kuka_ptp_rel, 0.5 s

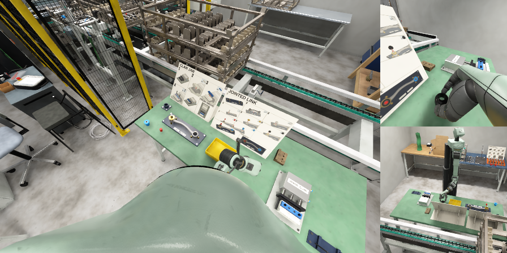R joints 26 -10 123 -35 -83 89, 419 -290 917, 44 -17 -88, -35 -94 0, 20, tips 20 29 149, 20 82 150, 8 53 79, -13 50 71. Torso joints 704. Base. Camera 101 10 1674, 57 8 -82, 14 -99 0

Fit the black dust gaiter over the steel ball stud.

PTP_REL {A1 -0.05, A2 0.26, A3 1.09, A4 0.05, A5 -1.13, A6 -0.72}
GRIP(5.0)
SET_middle({middle_x 0.1, middle_y 0.0, middle_z 1.4})
